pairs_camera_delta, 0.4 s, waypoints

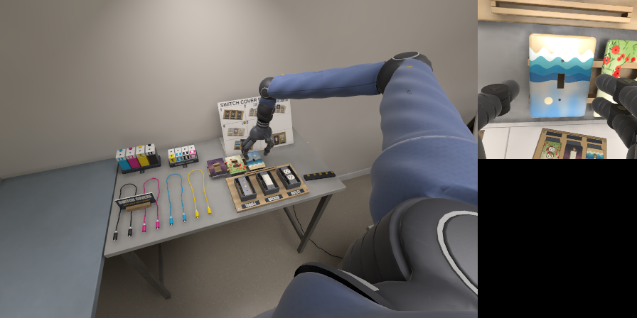R 92 -28 1066, -11 74 66, -95 11 -29, 88, tips 0 -56 177, 15 54 178, -15 54 178. Base. Head -32 43. Camera 1638, 0 -73 -69

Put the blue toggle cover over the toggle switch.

position x=-1 y=+21 z=+20 rotation rx=-0.1 ry=+0.1 rz=-0.1 grip=+1 thumb thumb_x=+0 thumb_y=-1 thumb_z=+0 index index_x=+0 index_y=+0 index_z=+0
